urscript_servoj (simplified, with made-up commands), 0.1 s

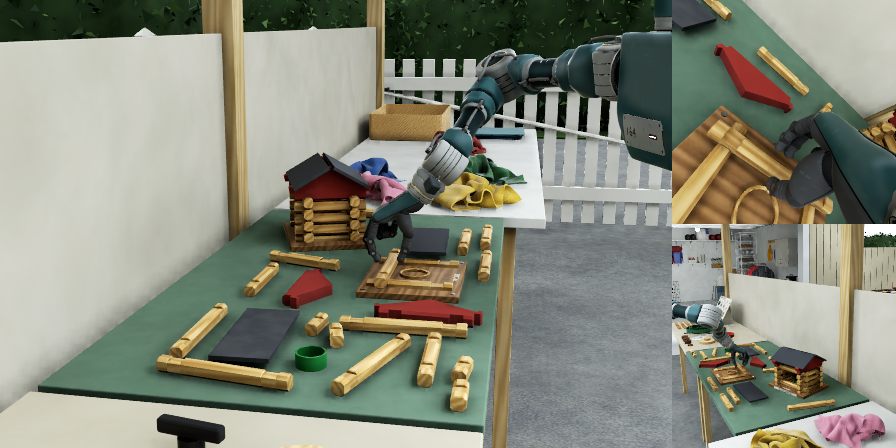R joints 81 71 -115 118 25 -58 93, 478 -296 58, 2 -3 -100, 95 -30 3, 32, tips 15 23 125, 24 70 125, 6 71 126, -10 41 62, -22 40 57. Torso joints 734. Base. Camera 810 1352 524, -13 -96 -23, -99 14 -1
servoj([1.4164, 1.2437, -2.0133, 2.0643, 0.4370, -1.0064, 1.6248])
rq_move(169)
set_thumb([0.015, 0.023, 0.125])
set_index([0.024, 0.070, 0.125])
set_middle([0.006, 0.071, 0.126])
set_ring([-0.010, 0.041, 0.062])
set_little([-0.022, 0.040, 0.057])
set_torso([0.734])
set_base([0.000, 0.000, 0.0000])

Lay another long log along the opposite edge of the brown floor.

servoj([1.4656, 1.1707, -2.0342, 2.0994, 0.4693, -0.9783, 1.5371])
set_thumb([0.016, 0.023, 0.125])
set_index([0.023, 0.070, 0.125])
set_middle([0.006, 0.070, 0.126])
set_ring([-0.010, 0.041, 0.066])
set_little([-0.022, 0.040, 0.059])
set_base([0.000, 0.000, 0.0003])
